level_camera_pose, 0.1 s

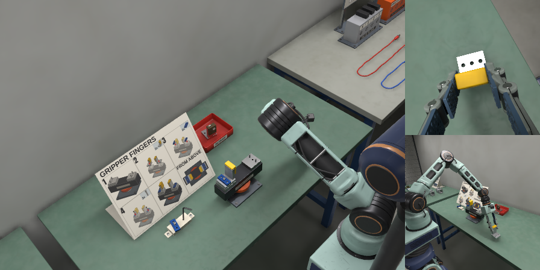R 330 1330 1156, 43 87 25, 52 -1 -86, 39. Base. Camera 1426, -4 73 68, 100 6 0
R583832539543587525552499414039 B500500500

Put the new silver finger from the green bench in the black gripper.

R574824535542587526555499416030
